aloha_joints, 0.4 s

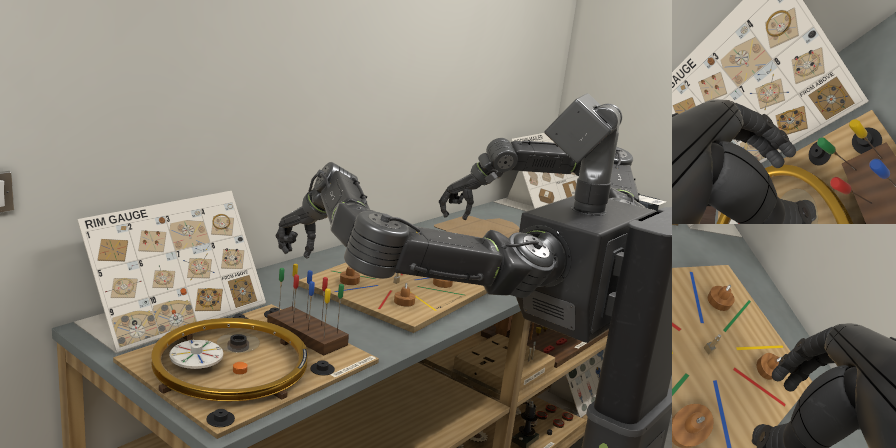R joints 117 64 -106 118 84 -60 35, 505 -209 220, 1 1 -100, 92 39 1, 37, tips 13 14 104, 20 64 105, 6 64 105, -8 33 55, -18 33 50. L joints 120 68 -110 107 74 -70 54, 545 337 224, 0 -1 -100, -98 -21 0, 37, tips 13 -14 104, 20 -64 105, 5 -64 106, -9 -33 56, -18 -33 50. Torso joints 711. Base. Camera -548 1395 787, 65 -70 -31, -72 -69 7
[2.093, 1.184, -1.922, 1.866, 1.284, -1.228, 0.941, 0.46, 0.013, -0.014, 0.104, 0.020, -0.064, 0.105, 0.005, -0.064, 0.106, -0.009, -0.033, 0.056, -0.018, -0.033, 0.050, 2.049, 1.110, -1.853, 2.051, 1.468, -1.047, 0.610, 0.46, 0.013, 0.014, 0.104, 0.020, 0.064, 0.105, 0.006, 0.064, 0.105, -0.008, 0.033, 0.055, -0.018, 0.033, 0.050, 0.711, 0.000, 0.000, 0.000]

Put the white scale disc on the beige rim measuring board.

[2.082, 1.251, -1.947, 1.585, 1.281, -1.197, 0.778, 0.46, 0.013, -0.015, 0.104, 0.020, -0.064, 0.105, 0.005, -0.064, 0.106, -0.009, -0.033, 0.056, -0.017, -0.033, 0.050, 2.048, 1.110, -1.854, 2.051, 1.467, -1.047, 0.611, 0.46, 0.013, 0.014, 0.104, 0.020, 0.064, 0.105, 0.006, 0.064, 0.105, -0.008, 0.033, 0.055, -0.018, 0.033, 0.050, 0.712, 0.000, 0.000, 0.000]
